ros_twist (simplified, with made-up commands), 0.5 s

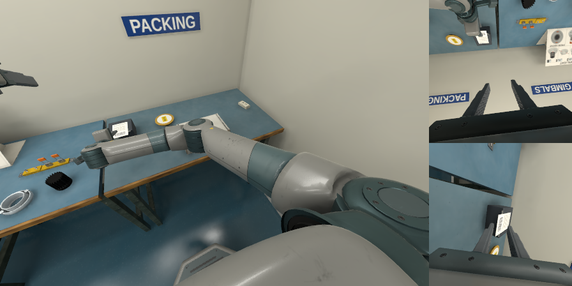R 782 180 905, 88 -2 -47, 47 -1 88, 38. L 656 267 1238, 89 4 -46, -6 100 -3, 60. Base. Camera 127 -31 1410, 61 -29 -74, -43 -90 0

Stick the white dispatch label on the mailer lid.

right_twist: {linear: {x: 0.002, y: -0.003, z: -0.001}, angular: {x: 0.00, y: 0.00, z: 0.00}}
right_gripper: {position: 0.038}
left_twist: {linear: {x: 0.000, y: -0.002, z: 0.000}, angular: {x: 0.00, y: 0.00, z: 0.00}}
left_gripper: {position: 0.060}
cmd_vel: {linear: {x: 0.000, y: 0.000}, angular: {z: 0.000}}
